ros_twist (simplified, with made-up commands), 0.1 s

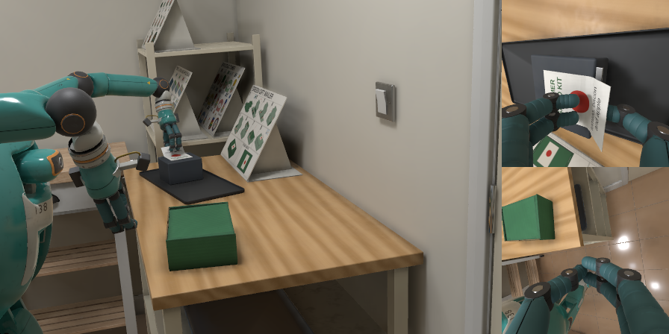R 402 -392 204, 17 43 -89, 7 -90 -42, 0, tips 0 -6 145, 12 3 146, -12 4 146. L 397 641 89, 16 -38 -91, -36 84 -41, 20, tips 0 22 129, 12 -15 130, -12 -15 130. Base. Camera 593 -1383 539, 3 97 -25, 100 -5 -6

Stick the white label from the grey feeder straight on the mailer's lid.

right_twist: {linear: {x: 0.000, y: 0.000, z: 0.000}, angular: {x: 0.00, y: 0.00, z: 0.00}}
right_gripper: {position: 0.000}
right_thumb: {thumb_x: 0.000, thumb_y: 0.000, thumb_z: 0.000}
right_index: {index_x: 0.000, index_y: 0.000, index_z: 0.000}
right_middle: {middle_x: 0.000, middle_y: 0.000, middle_z: 0.000}
left_twist: {linear: {x: 0.000, y: 0.004, z: 0.016}, angular: {x: 0.00, y: 0.00, z: 0.00}}
left_gripper: {position: 0.018}
left_thumb: {thumb_x: 0.000, thumb_y: -0.016, thumb_z: 0.001}
left_index: {index_x: 0.000, index_y: 0.000, index_z: 0.000}
left_middle: {middle_x: 0.000, middle_y: 0.000, middle_z: 0.000}
cmd_vel: {linear: {x: 0.000, y: 0.000}, angular: {z: 0.00}}
